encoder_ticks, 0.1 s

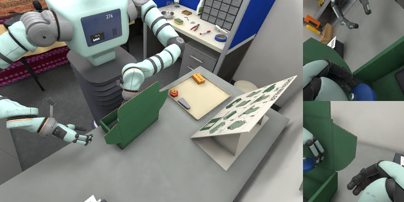R joints -4 73 -5 118 104 -44 34, 394 -293 945, -6 64 -77, 100 10 0, 30, tips 13 18 104, 18 60 105, 3 61 105. L joints 73 16 -69 91 67 -74 46, 440 -138 927, 11 7 -99, -46 89 2, 41, tips 13 -10 105, 17 -63 105, 3 -64 106. Torso joints 282. Base. Camera 771 -311 1484, -48 45 -75, 65 76 3
2002,2882,1987,3394,3236,1552,2435,30,13,18,104,18,60,105,3,61,105,2879,2228,1259,3082,2814,1211,2569,41,13,-10,105,17,-63,105,3,-64,106,282,0,0,2048

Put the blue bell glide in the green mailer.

2002,2882,1987,3396,3233,1553,2438,30,13,18,104,18,60,105,3,61,105,2845,2200,1241,3032,2753,1267,2539,26,15,-37,99,17,-48,102,3,-53,102,282,0,0,2048
